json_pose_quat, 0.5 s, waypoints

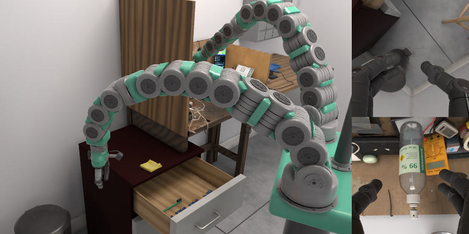R 750 -610 939, 66 -38 -65, 49 87 0, 85, tips 0 -52 145, 12 50 147, -12 50 147. L 759 299 734, 2 -5 -100, -36 93 -5, 30, tips 0 24 146, 12 -23 147, -12 -23 147. Camera 116 1184 1537, 33 -83 -44, -92 -39 4
{"right": {"position": [0.750, -0.610, 0.939], "rotation": [0.407, 0.231, 0.877, -0.109], "gripper": 0.085, "thumb": [0.000, -0.052, 0.145], "index": [0.012, 0.050, 0.147], "middle": [-0.012, 0.050, 0.147]}, "left": {"position": [0.759, 0.299, 0.734], "rotation": [0.006, -0.185, 0.982, -0.025], "gripper": 0.030, "thumb": [0.000, 0.024, 0.146], "index": [0.012, -0.023, 0.147], "middle": [-0.012, -0.023, 0.147]}}

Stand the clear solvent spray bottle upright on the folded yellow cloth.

{"right": {"position": [0.787, -0.628, 0.906], "gripper": 0.074, "thumb": [0.000, -0.046, 0.145], "index": [0.012, 0.045, 0.147], "middle": [-0.012, 0.045, 0.147]}, "left": {"gripper": 0.031, "index": [0.012, -0.022, 0.147]}}
